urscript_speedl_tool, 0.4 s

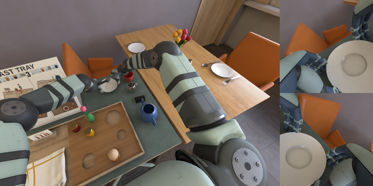R -161 580 531, -20 97 -16, -60 0 80, 45, tips 9 10 104, 17 68 105, 3 68 106, -11 69 102. L -245 580 469, 21 96 17, 60 1 -80, 45, tips 9 -10 104, 18 -68 105, 4 -68 105, -11 -68 102. Base. Head -26 53. Camera 603, 0 80 60, 100 0 0

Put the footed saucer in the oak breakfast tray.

speedl(in_tool([0.005, -0.001, -0.015, 0.00, 0.00, 0.00]), a=5) # right
rq_move(117) # right
set_thumb([0.004, 0.000, 0.002]) # right
set_index([0.000, 0.000, 0.000]) # right
set_middle([0.000, 0.000, 0.000]) # right
set_ring([0.000, 0.000, 0.000]) # right
speedl(in_tool([0.004, 0.001, -0.015, 0.00, 0.00, 0.00]), a=5) # left
rq_move(116) # left
set_thumb([0.006, -0.003, 0.001]) # left
set_index([0.000, 0.000, 0.000]) # left
set_middle([0.000, 0.000, 0.000]) # left
set_ring([0.000, 0.000, 0.000]) # left
set_base([0.000, 0.000, 0.000])
set_head([0.00, 0.00])
